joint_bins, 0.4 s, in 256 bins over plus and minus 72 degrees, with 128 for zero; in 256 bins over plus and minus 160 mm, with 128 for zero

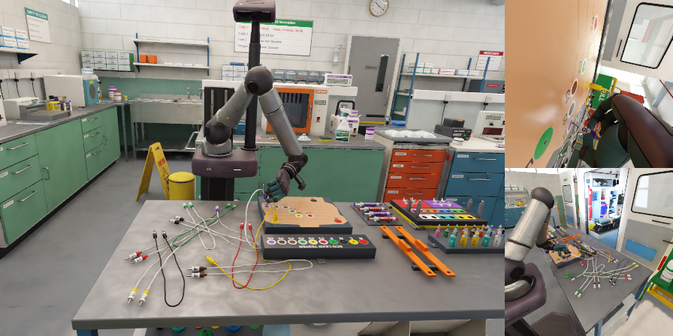R joints -33 50 35 116 94 -95 -88, 374 179 68, 16 -85 -50, 98 18 1, 0, tips 18 36 106, 19 57 108, 7 45 63, -10 43 56, -22 42 51. Torso joints 699. Base. Camera 1384 43 506, -95 9 -30, 7 100 5

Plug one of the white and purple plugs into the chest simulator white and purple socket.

142 115 136 135 132 145 123 0 128 128 128 128 128 128 128 128 128 128 128 128 128 128 128 128 128 128 128
